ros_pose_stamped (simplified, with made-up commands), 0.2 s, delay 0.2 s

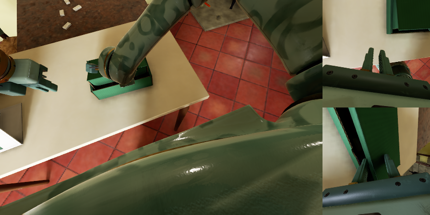R 492 -19 113, 59 -4 -81, 81 -6 59, 39. L 441 203 204, 21 -8 -97, -35 -94 0, 15. Base. Camera 128 -21 548, 36 -14 -92, -38 -93 0
right_pose: {position: {x: 0.4924, y: -0.0190, z: 0.1126}, orientation: {x: 0.697, y: 0.646, z: 0.211, w: 0.228}}
right_gripper: {position: 0.0388}
left_pose: {position: {x: 0.4408, y: 0.2031, z: 0.2035}, orientation: {x: 0.978, y: -0.175, z: 0.111, w: 0.022}}
left_gripper: {position: 0.0146}
base: {forward: 0.0000, left: 0.0000, turn_left: 0.000}

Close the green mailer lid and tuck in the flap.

right_pose: {position: {x: 0.4891, y: -0.0172, z: 0.1097}, orientation: {x: 0.704, y: 0.658, z: 0.182, w: 0.194}}
right_gripper: {position: 0.0708}
left_pose: {position: {x: 0.4412, y: 0.2029, z: 0.2035}, orientation: {x: 0.978, y: -0.174, z: 0.110, w: 0.022}}
